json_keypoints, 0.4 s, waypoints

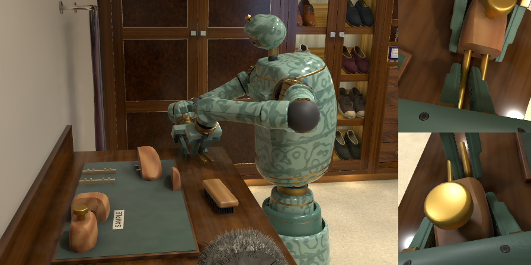R 427 198 17, -21 84 -51, 97 24 -1, 55. L 429 245 35, 12 -55 -83, -97 -24 1, 13. Base. Camera 599 1671 499, -12 -96 -27, -99 12 1
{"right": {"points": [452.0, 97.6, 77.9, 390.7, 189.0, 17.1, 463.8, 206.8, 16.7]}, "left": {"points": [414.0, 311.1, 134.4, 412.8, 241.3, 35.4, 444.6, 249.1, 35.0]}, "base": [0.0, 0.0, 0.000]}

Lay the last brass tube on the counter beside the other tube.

{"right": {"points": [452.7, 96.1, 77.4, 396.4, 188.8, 16.5, 460.0, 204.2, 16.3]}, "left": {"points": [414.5, 317.1, 166.7, 406.0, 255.4, 61.9, 448.0, 265.7, 61.4]}, "base": [0.0, -0.1, 0.000]}
